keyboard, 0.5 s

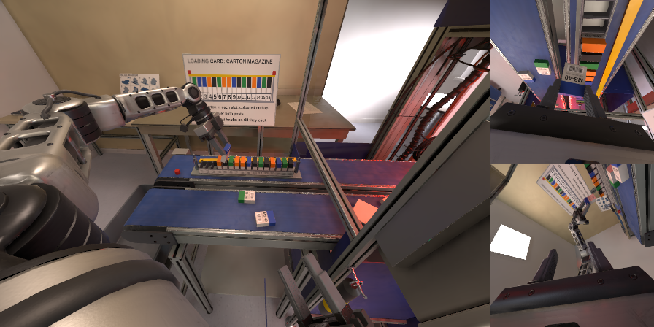R 90 318 111, -41 -26 88, -47 88 4, 57. L -76 328 514, 48 87 -8, 24 -4 97, 43. Base. Head 36 38. Camera 1372, 0 61 79, 100 0 0

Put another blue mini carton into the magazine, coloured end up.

L> a57 f16 w34 k4 q10 l14 x5
